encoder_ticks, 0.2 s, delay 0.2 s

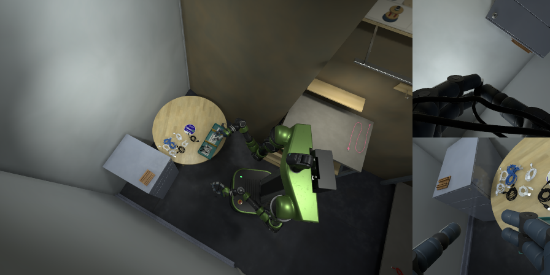R joints 40 -2 137 82 -90 96, 494 -302 433, 79 21 -57, -16 -84 -52, 46, tips 0 -32 146, 12 31 146, -12 31 147. L joints -42 -26 109 -81 -56 26, 465 62 248, 92 -36 12, 37 81 -45, 0, tips 0 7 144, 12 -9 146, -12 -9 147. Torso joints 462. Base. Camera 518 307 1984, 3 -36 -93, -99 -11 1
2499,2026,3610,2979,1021,3144,46,0,-32,146,12,31,146,-12,31,147,1573,1749,3292,1125,1415,2349,0,0,7,144,12,-9,146,-12,-9,147,462,0,0,2048

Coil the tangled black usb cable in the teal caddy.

2499,2026,3610,2979,1021,3144,46,0,-32,146,12,31,147,-12,31,147,1573,1749,3292,1126,1416,2348,0,0,-9,136,12,4,140,-12,7,140,462,0,0,2048
